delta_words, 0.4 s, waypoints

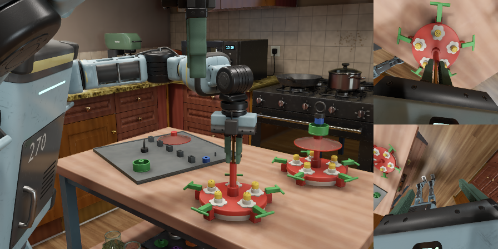R 12 49 530, 0 100 0, 2 0 -100, 110. L 116 334 919, 0 100 0, 96 0 -28, 14. Base. Camera 473, 0 25 97, 100 2 0

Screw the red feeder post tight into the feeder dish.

R right 0 tipaway 0 L right 0 ccw 50 B500500500
